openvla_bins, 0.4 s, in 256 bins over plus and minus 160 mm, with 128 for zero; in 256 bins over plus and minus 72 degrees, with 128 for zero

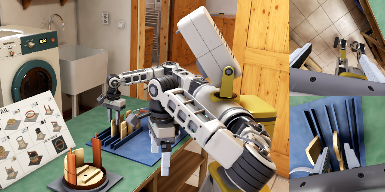R -152 124 1712, -2 94 34, -86 -19 48, 33. L 42 175 944, -2 94 34, -19 -34 92, 110. Base. Camera 1638, 2 -94 -34

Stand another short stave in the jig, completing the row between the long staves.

128 133 130 128 128 128 0 128 128 128 128 128 128 255 128 128 128
